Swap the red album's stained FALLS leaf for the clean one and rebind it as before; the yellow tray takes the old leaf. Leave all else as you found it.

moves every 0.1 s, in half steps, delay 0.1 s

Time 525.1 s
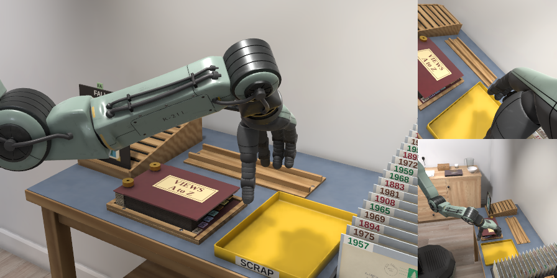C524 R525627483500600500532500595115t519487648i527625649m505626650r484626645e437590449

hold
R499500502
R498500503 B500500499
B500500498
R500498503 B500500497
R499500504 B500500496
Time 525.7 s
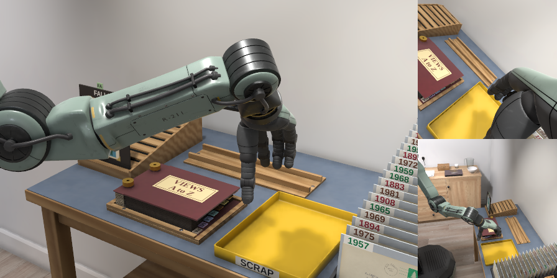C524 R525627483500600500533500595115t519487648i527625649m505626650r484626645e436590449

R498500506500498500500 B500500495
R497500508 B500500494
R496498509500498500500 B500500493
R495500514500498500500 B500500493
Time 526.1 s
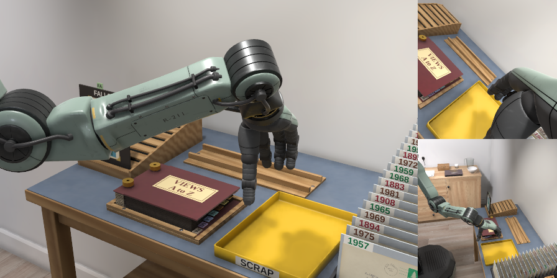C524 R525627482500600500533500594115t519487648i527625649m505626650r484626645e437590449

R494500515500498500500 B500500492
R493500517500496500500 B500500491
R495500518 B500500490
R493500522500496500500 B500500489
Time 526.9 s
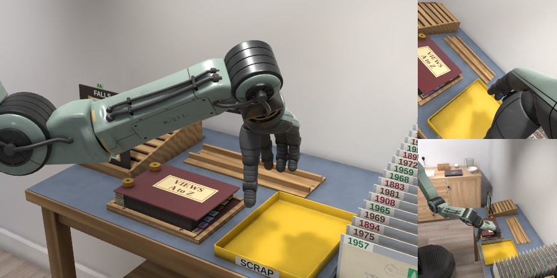C524 R526627480500600500534500594115t519487648i527625649m505626650r484626645e437591448

R490500531500494500500 B500500485
R490498532500494500500 B500500485
R490498533502494501500 B500500484
R488500537502494501500 B500500483
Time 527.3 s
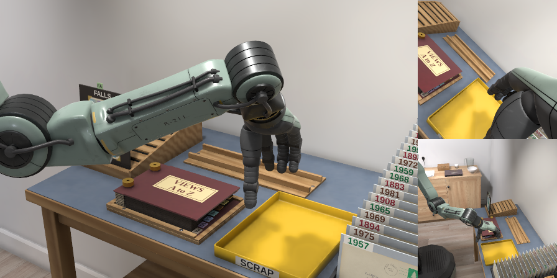C524 R526627479500600500534500594115t519487648i527625649m505626650r484626645e438592447

R487500536500494500500 B500500483
R487500538500494500500 B500500482
R488500541500494500500 B500500481
R486500542500492500500 B500500481
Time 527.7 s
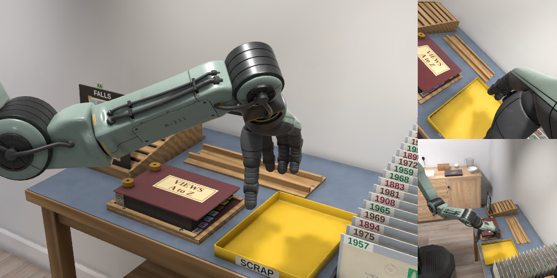C524 R527627478500600500535500594115t519487648i527625649m505626650r484626645e438592446

R486500544500492500500 B500500480
R486500544500492500500 B500500479
R486498546500492500500 B500500479
R484500548502492501500 B500500479
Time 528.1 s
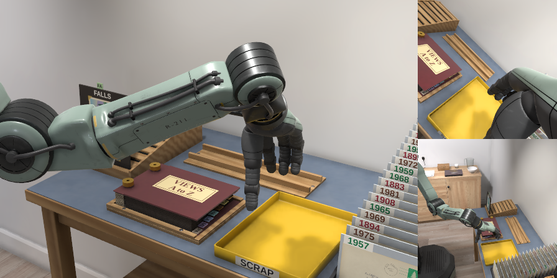C524 R527627477500600499535501594115t519487648i527625649m505626650r484626645e438593446

R484500552502492501500 B500500478
R483500549500492500500 B500500478
R483500551500492500500 B500500478
R484500552500492500500 B500500477
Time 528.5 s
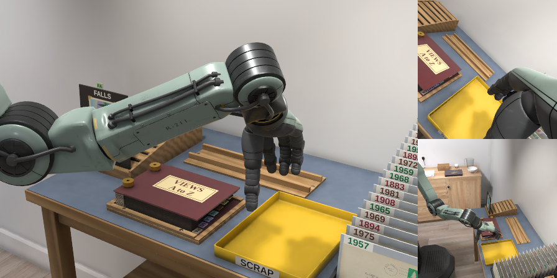C524 R527627477500600500536500593115t519487648i527625649m505626650r484626645e438594445

R484498554500490500500 B500500476
R484498554500490500500 B500500476
R483500553500492500500 B500500476
R481500555502492501500 B500500476
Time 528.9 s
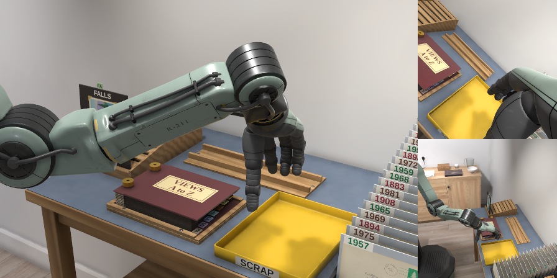C524 R527627476500600499536501593115t519487648i527625649m505626650r484626645e439594444

R482500557502490500500 B500500476
R483500558500490500500 B500500476
R482500558500490500500 B500500475
R481500557500490500500 B500500475
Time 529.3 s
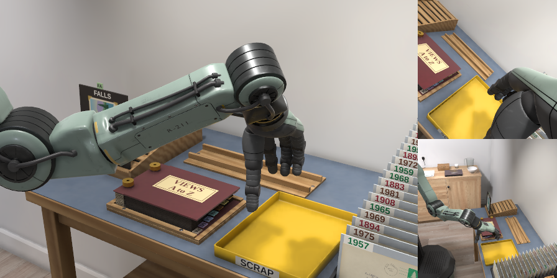C524 R527627476500600499536501593115t519487648i527625649m505626650r484626645e439595444

R482500558500490500500 B500500475
R481500558502490500500 B500500475
R482500558502490500500 B500500475
R482500558500490500500 B500500475
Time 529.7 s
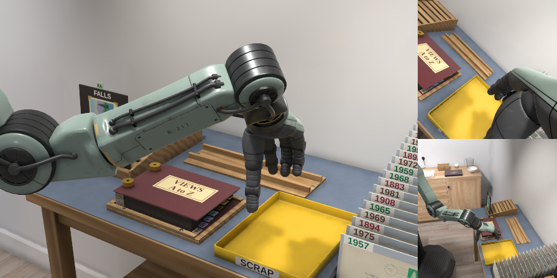C524 R527627476500600500536500593115t519487648i527625649m505626650r484626645e439596443

R483500559500490500500 B500500475
R482500559500490500500 B500500475
R481498559500490500500 B500500475
R482500559502490500500 B500500475
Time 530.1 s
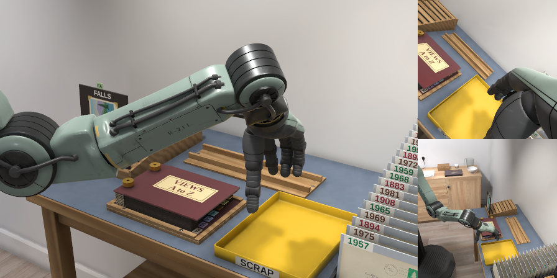C524 R527627476500600499536501593115t519487648i527625649m505626650r484626645e440597442

R483500558502490500500 B500500476
R482500558500490500500 B500500476
R481500558500492500500 B500500476
R482500557500492500500 B500500476
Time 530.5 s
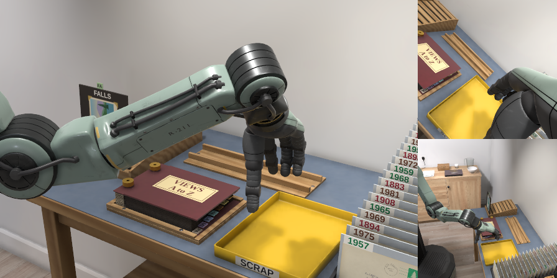C524 R527627476500600500536500593115t519487648i527625649m505626650r484626645e440597441

R481500555500490500500 B500500477
R482500556502490500500 B500500477
R483500556502490500500 B500500478
R484500554500490500500 B500500478
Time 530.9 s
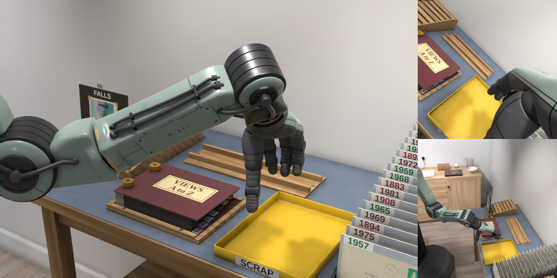C524 R527627476500600500536500593115t519487648i527625649m505626650r484626645e440598441

R483500553500492500500 B500500478
R483500551500492500500 B500500479
R484500551500492500500 B500500480
R485498550500492500500 B500500480
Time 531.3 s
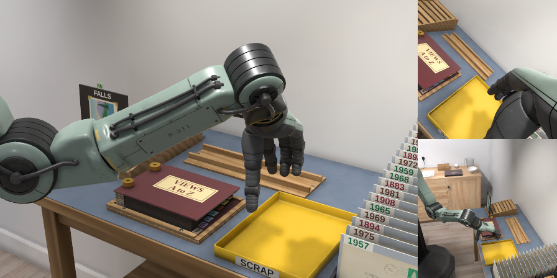C524 R527627476500600499536500593115t519487648i527625649m505626650r484626645e440598440

R485498548502492500500 B500500480
R486500548502492500500 B500500481
R486500546500492502500 B500500481
R484500545500492502500 B500500482
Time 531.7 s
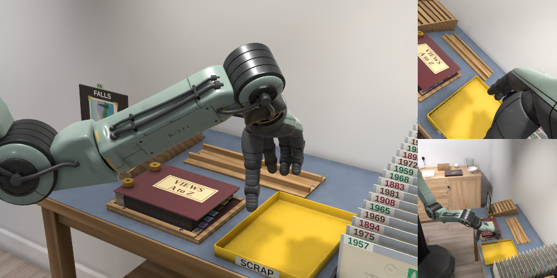C524 R527627477500600500536500593115t519487648i527625649m505626650r484626645e440599440

R486500543500492500500 B500500483
R487500543500492500500 B500500484
R487498541500494500500 B500500484
R487500540502494499500 B500500485
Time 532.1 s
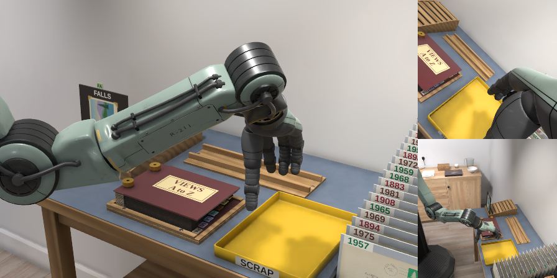C524 R527627478500600499535501594115t519487648i527625649m505626650r484626645e440598440

R489500537502494499500 B500500486
R489500535500494500500 B500500487
R490500533500494500500 B500500487
R490500531500494500500 B500500488
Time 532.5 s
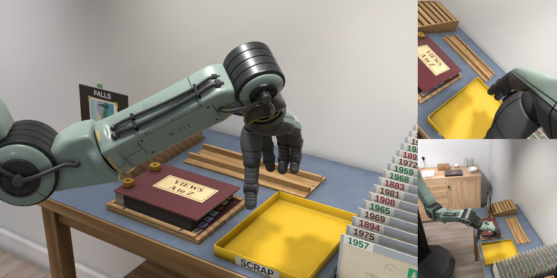C524 R526627478500600500535500594115t519487648i527625649m505626650r484626645e440599440

R491498529500494500500 B500500489
R492498529 B500500489
R491500527500496500500 B500500490
R492500524500496500500 B500500492
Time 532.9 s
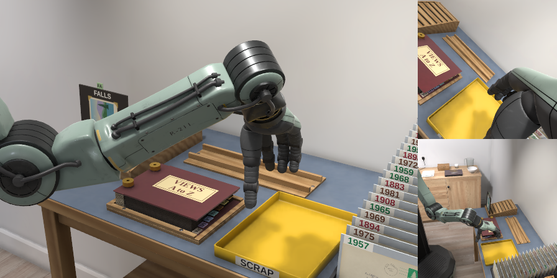C524 R526627479500600500535500594115t519487648i527625649m505626650r484626645e440599439

R492500523500496500500 B500500493
R492500523500496500500 B500500493
R494500518 B500500493
R495500515502498499500 B500500495
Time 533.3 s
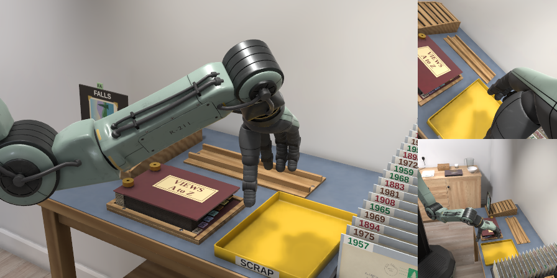C524 R526627480500600499534501594115t519487648i527625649m505626650r484626645e440599440

R496500515502496499500 B500500496
R495500513 B500500497
R496500511 B500500497
R497500508
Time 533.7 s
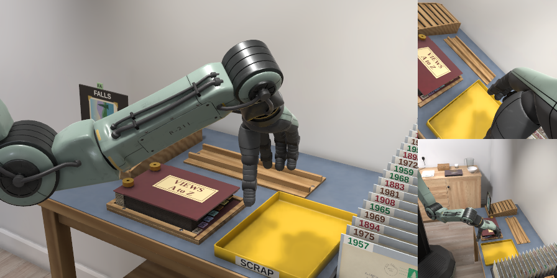C524 R525627481500600500533500594115t519487648i527625649m505626650r484626645e440599440

R496500511500498500500
R494500511 B501500500
R491500509500498500500 B503500500
R487500501 B506500500
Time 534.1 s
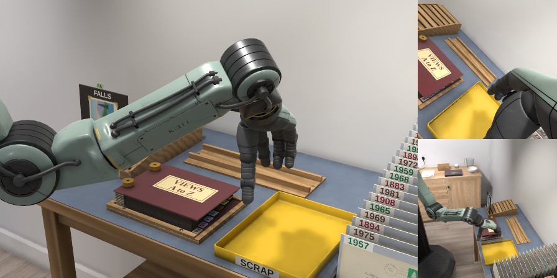C524 R525627483501600500533500595115t519487648i527625649m505626650r484626645e440599441

R485502496 B508500501
R482502495 B510500501
R479500496 B512500500
R474500496 B514500500
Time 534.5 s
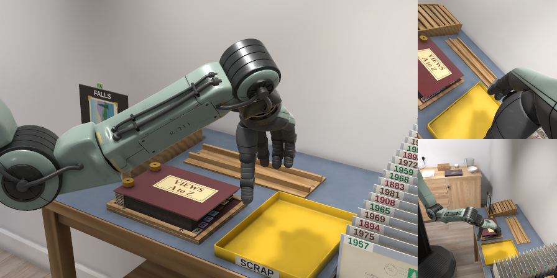C524 R525627483501600500532500595115t519487648i527625649m505626650r484626645e440601441

R473500494 B514500500
R473500494 B515500500
R472500495 B515500500
R472500495 B515500500
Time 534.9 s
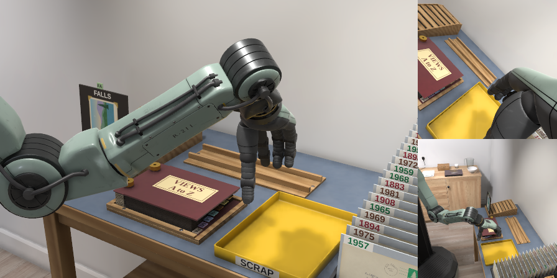C524 R525627483501600500532500595115t519487648i527625649m505626650r484626645e442606441

R472502495 B514500500
R475500493 B514500500
R478500494 B513500500
R481500495 B511500500
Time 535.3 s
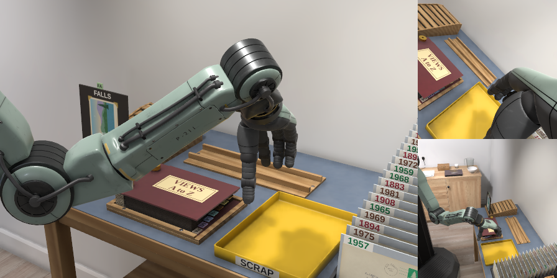C524 R525627483501600500532500595115t519487648i527625649m505626650r484626645e443608442

R483500497 B508500500
R486500498 B506500500
R490498498 B504500500
hold
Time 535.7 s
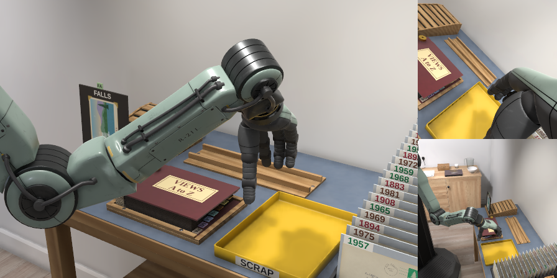C524 R525627483501600500532500595115t519487648i527625649m505626650r484626645e445609442

R500500500
hold
hold
hold
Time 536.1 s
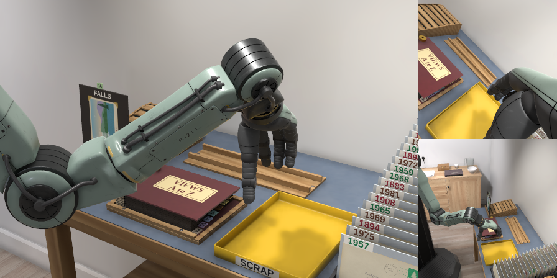C524 R525627483501600500532500595115t519487648i527625649m505626650r484626645e445610442

R500498500e503506501
Re507512501
Re512518501
Re514522502
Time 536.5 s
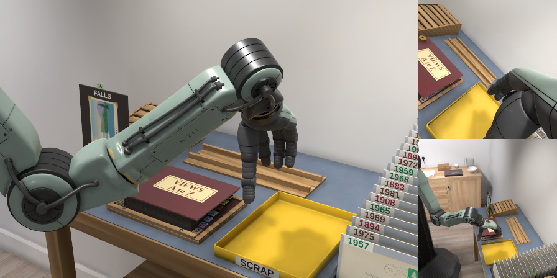C524 R525627483501600500532500595115t519487648i527625649m505626650r484626645e445611442

Re516526502
Re517526503
Re517524503
R500500500e516522502
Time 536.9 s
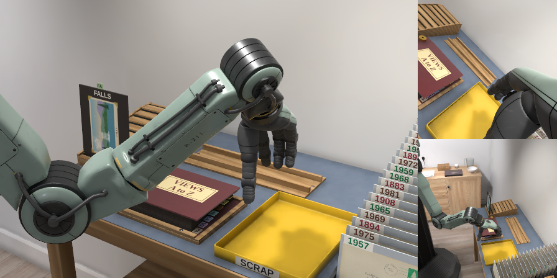C524 R525627483501600500532500595115t519487648i527625649m505626650r484626645e449616443

Re512518501
hold
Re504506500
hold
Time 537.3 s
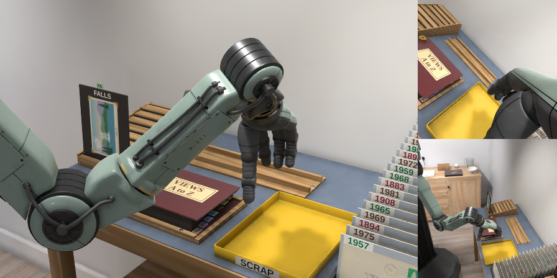C524 R525627483501600500532500595115t519487648i527625649m505626650r484626645e451620443

hold
hold
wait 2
Ri501500500r500496501
Ri502500500m501500500r500473498
